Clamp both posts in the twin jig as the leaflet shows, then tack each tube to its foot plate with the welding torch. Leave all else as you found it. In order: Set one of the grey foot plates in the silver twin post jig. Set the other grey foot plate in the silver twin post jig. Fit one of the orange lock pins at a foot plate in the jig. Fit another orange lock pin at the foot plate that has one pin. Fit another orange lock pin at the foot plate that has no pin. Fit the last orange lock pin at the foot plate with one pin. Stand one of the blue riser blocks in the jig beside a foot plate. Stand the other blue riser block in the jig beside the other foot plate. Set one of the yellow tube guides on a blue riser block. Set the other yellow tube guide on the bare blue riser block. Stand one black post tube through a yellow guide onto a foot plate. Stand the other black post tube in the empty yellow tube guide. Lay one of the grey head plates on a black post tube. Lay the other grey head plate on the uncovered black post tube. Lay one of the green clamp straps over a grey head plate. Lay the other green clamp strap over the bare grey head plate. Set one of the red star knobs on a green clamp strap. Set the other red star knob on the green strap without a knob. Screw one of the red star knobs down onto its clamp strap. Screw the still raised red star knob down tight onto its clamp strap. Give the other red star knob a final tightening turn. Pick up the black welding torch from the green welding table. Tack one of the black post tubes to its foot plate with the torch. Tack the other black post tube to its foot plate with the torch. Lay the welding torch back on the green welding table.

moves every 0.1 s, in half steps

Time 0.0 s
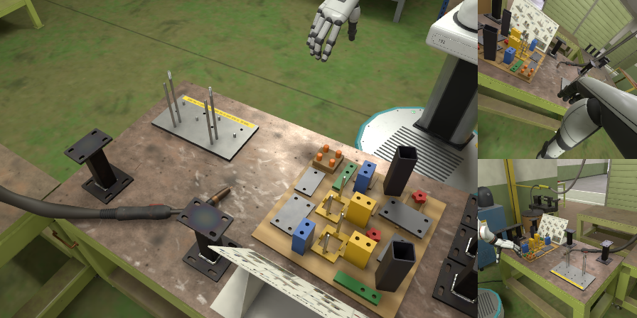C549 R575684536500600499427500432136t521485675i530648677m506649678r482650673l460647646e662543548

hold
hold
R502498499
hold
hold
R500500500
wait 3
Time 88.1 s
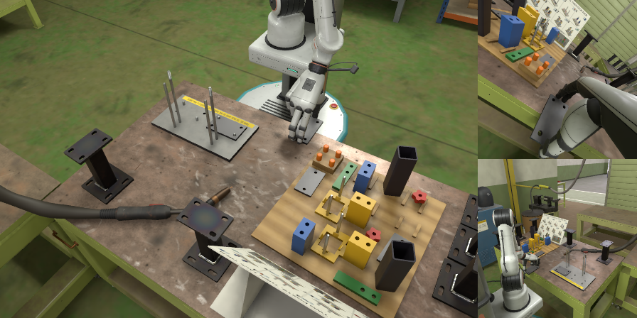C549 R548739495498600498444497418124t521496678i534641678m509641678r485561579l469560572e545589579

hold
Rt501508501i499494501
Rt500504501i500497501m500497501
Rt500499500i500501500m500501500
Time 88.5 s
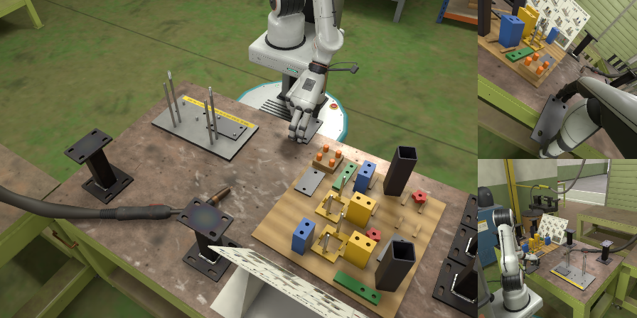C549 R548739495498600498444497417125t521496678i534642678m509642678r485561579l469560572e545589580

Rm500501500
Rt500498500i500501500m500502500
Rt500498500i500502500m500502500
Rt500496499i500503500m500503500
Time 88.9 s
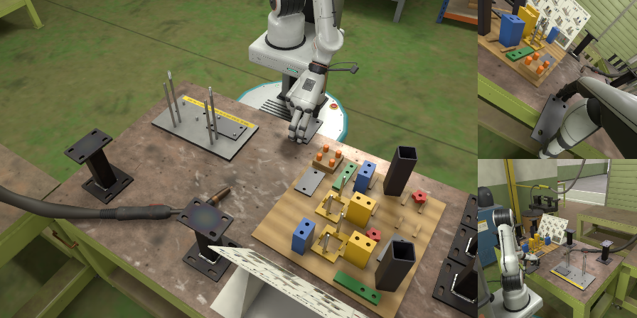C549 R548739495499600498444498417131t521493678i534645678m509645678r485561579l469560572e545589579

Rt500498499m500503500
hold
Rm500502500
hold
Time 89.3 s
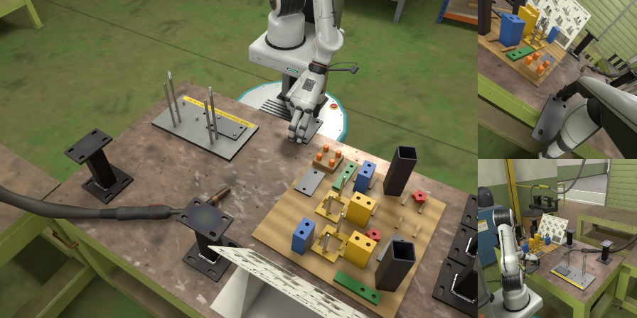C549 R548739496499600499444498417135t521491677i534647678m509648678r485561579l469560572e545589579

hold
hold
hold
hold
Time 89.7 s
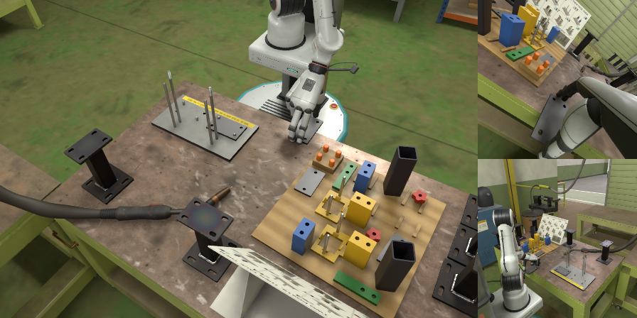C549 R548739496499600499444498417135t521491677i534647678m509648678r485561579l469560572e545589579

Rm500499500
hold
hold
hold
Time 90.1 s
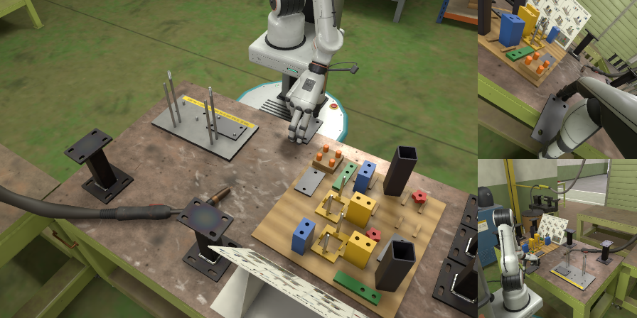C549 R548739495499600499444498417135t521491677i534647678m509647677r485561579l469560572e545589579

hold
hold
hold
hold
